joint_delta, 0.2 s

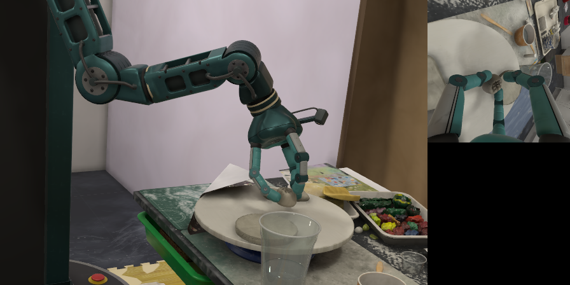R joints -48 19 92 14 -79 93, 454 361 119, 61 2 -79, 47 -82 34, 30, tips 0 -24 153, 16 9 150, -24 14 153. Torso joints 499. Camera 1341 -281 515, -84 46 -28, 45 89 9

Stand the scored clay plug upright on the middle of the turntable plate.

R474499498445519594485t500506498i500500500m507496497
